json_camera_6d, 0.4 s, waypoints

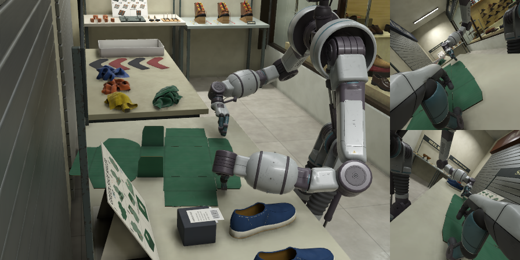R 140 23 2370, -1 100 1, 6 1 -100, 36, tips 23 19 140, 23 97 142, 9 54 93. L 113 201 1933, -4 73 68, 4 69 -73, 35, tips 23 -20 140, 23 -96 141, 8 -54 93. Base. Camera 945, 3 -93 -38
{"right": {"position": [0.140, 0.023, 2.370], "rotation": [0.998, 0.005, 0.061, 0.061, 0.014, -0.998], "gripper": 0.036, "thumb": [0.023, 0.019, 0.140], "index": [0.023, 0.097, 0.142], "middle": [0.009, 0.054, 0.093]}, "left": {"position": [0.113, 0.201, 1.933], "rotation": [0.998, 0.005, 0.059, 0.040, 0.686, -0.727], "gripper": 0.035, "thumb": [0.023, -0.020, 0.140], "index": [0.023, -0.096, 0.141], "middle": [0.008, -0.054, 0.093]}, "base": [0.000, 0.000, 0.000]}

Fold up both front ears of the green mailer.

{"right": {"position": [0.139, 0.038, 2.376], "rotation": [0.998, 0.002, 0.069, 0.069, 0.015, -0.998], "gripper": 0.036, "thumb": [0.024, 0.019, 0.140], "index": [0.023, 0.096, 0.141], "middle": [0.009, 0.054, 0.093]}, "left": {"position": [0.114, 0.214, 1.942], "rotation": [0.998, 0.005, 0.059, 0.040, 0.685, -0.727], "gripper": 0.035, "thumb": [0.023, -0.020, 0.140], "index": [0.023, -0.096, 0.141], "middle": [0.008, -0.054, 0.093]}, "base": [0.000, 0.000, 0.000]}
